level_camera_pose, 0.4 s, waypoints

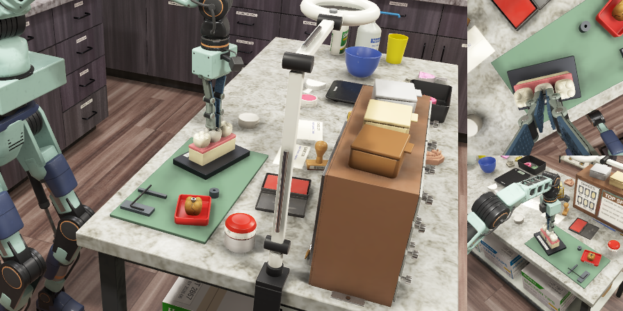R -17 580 1225, 2 100 0, -61 1 -79, 7. Base. Camera 701, 3 48 88, 100 -5 0
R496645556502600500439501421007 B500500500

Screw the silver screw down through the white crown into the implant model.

R496644556502600500439501421000
